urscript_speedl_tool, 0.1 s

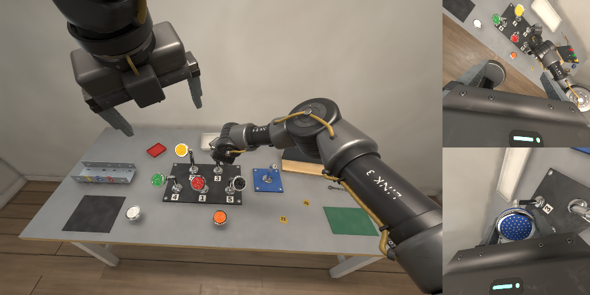R -8 585 569, -10 71 70, 60 60 -53, 64. L -96 169 250, 2 93 38, 90 -18 40, 110. Base. Head 3 45. Camera 839, 0 70 71, 100 0 0

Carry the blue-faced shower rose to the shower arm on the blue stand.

speedl(in_tool([-0.001, 0.000, 0.000, -0.04, 0.05, -1.86]), a=5) # right
rq_move(130) # right
speedl(in_tool([0.000, 0.000, 0.000, 0.00, 0.00, 0.00]), a=5) # left
rq_move(0) # left
set_base([0.000, 0.000, 0.00])
set_head([0.00, 0.00])
